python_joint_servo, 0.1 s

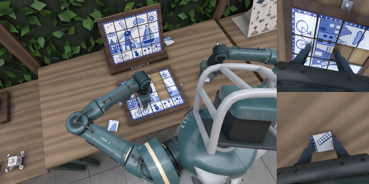R joints 80 75 -78 133 89 -93 95, 324 -279 15, 0 0 -100, 60 80 0, 54. L joints 90 37 -86 121 92 -93 -15, 360 105 33, -1 0 -100, 99 -16 -1, 69. Torso joints 266. Base. Camera 37 261 864, 40 -17 -90, -46 -89 -4
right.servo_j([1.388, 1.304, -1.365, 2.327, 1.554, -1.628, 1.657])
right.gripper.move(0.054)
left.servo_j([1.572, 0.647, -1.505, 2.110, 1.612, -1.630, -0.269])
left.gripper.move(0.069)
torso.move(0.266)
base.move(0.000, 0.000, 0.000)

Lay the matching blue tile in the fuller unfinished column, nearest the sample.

right.servo_j([1.413, 1.300, -1.342, 2.326, 1.590, -1.658, 1.661])
right.gripper.move(0.046)
left.servo_j([1.584, 0.646, -1.494, 2.108, 1.630, -1.641, -0.269])
